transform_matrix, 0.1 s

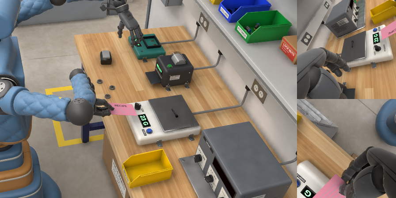R 483 -218 129, 91 -6 -40, -41 -15 -90, 0, tips 18 42 122, 24 56 124, 6 53 124, -13 51 121. L 642 92 271, 1 -1 -100, -50 87 -1, 76, tips 16 0 124, 28 -93 125, 6 -93 125, -17 -93 121. Camera 86 -1420 1346, 32 67 -67, 94 -33 12
right matrix: 0.008 -0.407 0.913 0.483 -0.987 -0.148 -0.057 -0.218 0.158 -0.901 -0.404 0.129; gripper: 0.000; thumb: 0.018 0.042 0.122; index: 0.024 0.056 0.124; middle: 0.006 0.053 0.124; ring: -0.013 0.051 0.121
left matrix: -0.866 -0.501 0.008 0.642 -0.501 0.866 -0.006 0.092 -0.003 -0.009 -1.000 0.271; gripper: 0.076; thumb: 0.016 0.000 0.124; index: 0.028 -0.093 0.125; middle: 0.006 -0.093 0.125; ring: -0.017 -0.093 0.121

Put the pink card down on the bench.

right matrix: -0.004 -0.339 0.941 0.457 -0.987 -0.151 -0.059 -0.212 0.162 -0.928 -0.334 0.104; thumb: 0.023 0.071 0.107; index: 0.022 0.038 0.115; middle: 0.006 0.042 0.118; ring: -0.013 0.048 0.120
left matrix: -0.866 -0.501 0.008 0.642 -0.501 0.866 -0.006 0.092 -0.004 -0.009 -1.000 0.270; index: 0.027 -0.092 0.125; middle: 0.006 -0.092 0.124; ring: -0.017 -0.092 0.121
